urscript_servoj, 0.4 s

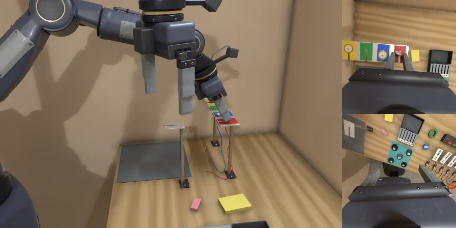R joints -37 16 -16 85 -15 88 23, 423 -142 1172, 0 0 -100, 0 -100 0, 110. L joints -21 55 -3 57 -17 49 0, 683 7 1020, 40 -18 -90, -42 -91 0, 21. Torso joints 534. Base. Camera 210 -537 1331, 45 80 -39, 86 -50 -4
servoj([-0.6390, 0.2716, -0.2736, 1.4812, -0.2532, 1.5295, 0.3968]) # right
rq_move(0) # right
servoj([-0.3696, 0.9589, -0.0496, 0.9994, -0.3038, 0.8632, 0.0005]) # left
rq_move(206) # left
set_torso([0.534])
set_base([0.000, 0.000, 0.0000])

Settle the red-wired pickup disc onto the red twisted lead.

servoj([-0.3701, 0.9614, -0.0494, 0.9940, -0.3031, 0.8680, 0.0000]) # left
rq_move(220) # left
set_base([0.000, 0.000, -0.0004])
